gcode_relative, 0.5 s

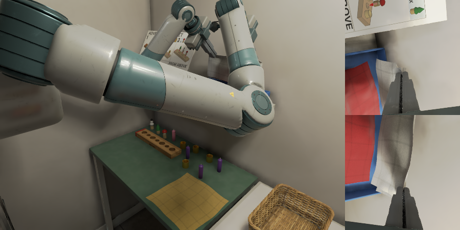R 800 -238 564, 76 1 -65, 65 0 76, 2. L 799 -44 563, 76 1 -65, 65 0 76, 2. Base. Camera -4 -648 705, 62 67 -41, 74 -68 0

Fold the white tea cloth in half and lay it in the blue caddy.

T1 G91 G1 X15.0 Y-0.5 Z-27.0 A0.1 B3.4 C0.0 S5.2
T2 G91 G1 X16.1 Y-0.3 Z-26.3 A0.1 B3.5 C0.2 S5.2
